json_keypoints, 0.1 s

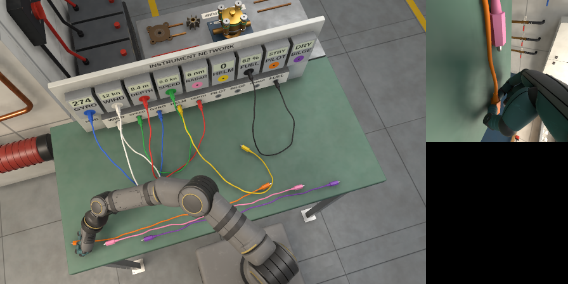R 308 548 3, 24 69 -69, -97 23 -11, 3, tips 15 27 90, 16 49 91, 6 37 59. Base. Camera 71 149 1181, 35 -10 -93, -29 -96 -1
{"arm": {"points": [279.4, 465.3, 85.4, 319.3, 545.0, 4.2, 297.0, 550.2, 1.7], "thumb": [15.4, 27.2, 90.3], "index": [15.5, 48.6, 90.9], "middle": [5.5, 37.0, 59.3]}, "base": [0.0, 0.0, 0.000]}

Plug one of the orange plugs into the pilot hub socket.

{"arm": {"points": [279.1, 463.9, 96.0, 318.2, 543.6, 14.6, 298.9, 548.3, 12.4], "thumb": [18.3, 50.9, 74.1], "index": [21.4, 25.5, 73.8], "middle": [5.5, 37.0, 56.9]}, "base": [0.1, -0.1, 0.000]}
